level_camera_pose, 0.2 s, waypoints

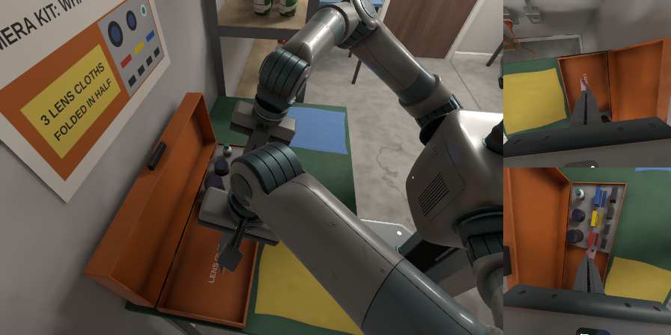R -24 490 421, -29 96 2, 94 29 -16, 3. L -60 493 215, -28 96 8, -94 -29 16, 2. Base. Camera 1503, -1 76 65, 100 2 0
R494623355471596502594529484003 L485623304472596508406471516002 B500500500

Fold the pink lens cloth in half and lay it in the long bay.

R485624351466594503593534485003 L476625299467594508407466516003
